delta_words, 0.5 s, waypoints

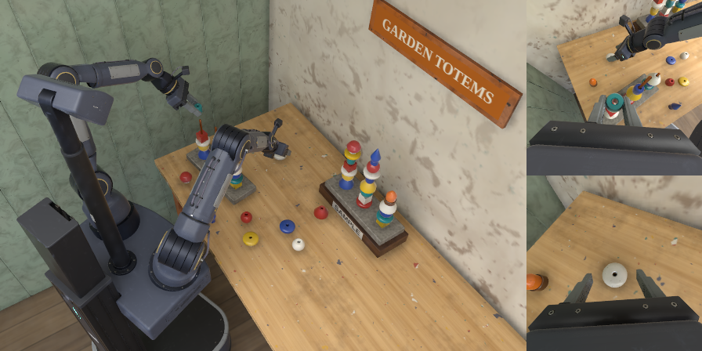R 57 1373 1299, 28 78 56, 90 0 -44, 80. L -235 1156 1290, 63 78 0, 0 0 -100, 29. Base. Camera 1428, 0 76 65, 100 0 0

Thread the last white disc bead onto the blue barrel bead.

R right 5 down 28 away 10 L down 34 away 1 close 29 B500500500
